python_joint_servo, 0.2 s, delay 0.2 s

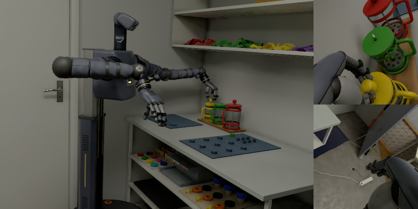R joints 68 101 -67 133 -120 72 -111, 400 -441 239, 0 0 -100, 87 -50 0, 96, tips 15 -12 123, 21 106 124, 4 106 125, -13 107 122, -28 104 102. L joints 49 66 -20 38 87 -75 -58, 511 691 169, 0 0 -100, -96 27 0, 18, tips 15 -29 124, 24 -62 125, 6 -63 125, -10 -43 56, -22 -42 51. Torso joints 721. Base. Camera 771 -1751 565, -26 95 -19, 96 28 5
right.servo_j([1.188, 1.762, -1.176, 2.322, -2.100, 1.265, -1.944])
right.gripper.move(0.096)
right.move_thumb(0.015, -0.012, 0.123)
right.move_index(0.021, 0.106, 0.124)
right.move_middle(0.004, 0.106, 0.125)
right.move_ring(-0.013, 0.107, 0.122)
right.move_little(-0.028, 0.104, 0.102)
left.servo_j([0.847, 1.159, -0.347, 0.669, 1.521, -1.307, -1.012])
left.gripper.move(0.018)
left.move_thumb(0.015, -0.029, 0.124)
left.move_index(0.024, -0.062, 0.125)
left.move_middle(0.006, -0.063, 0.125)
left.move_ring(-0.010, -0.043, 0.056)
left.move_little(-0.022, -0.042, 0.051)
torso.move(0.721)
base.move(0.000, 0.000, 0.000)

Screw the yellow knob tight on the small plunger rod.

right.servo_j([1.188, 1.762, -1.175, 2.323, -2.099, 1.267, -1.944])
left.servo_j([0.858, 1.155, -0.352, 0.662, 1.513, -1.313, -1.017])
left.gripper.move(0.005)
left.move_thumb(0.015, -0.030, 0.124)
left.move_index(0.024, -0.061, 0.125)
left.move_middle(0.006, -0.062, 0.125)
left.move_ring(-0.010, -0.044, 0.055)
